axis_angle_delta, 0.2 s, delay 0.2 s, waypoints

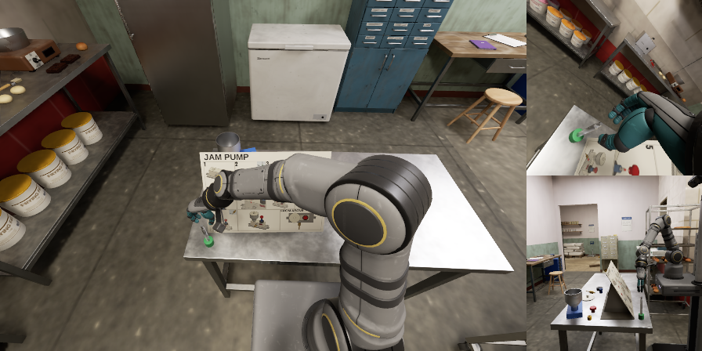R 321 347 971, 0 -1 -100, 23 97 -1, 30, tips 13 18 104, 18 61 105, 3 61 106. Base. Head 2 50. Camera 17 162 1545, 64 2 -77, 3 -100 0

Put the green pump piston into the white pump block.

position: -0.1 1.6 -1.6; rotation: 0.17 0.00 0.99 2.5; gripper: 3.0; thumb: 0.0 0.0 -0.1; index: 0.0 0.0 0.0; middle: 0.0 0.0 0.0
base: 0.1 0.0 0.0
head: -0.3 0.1
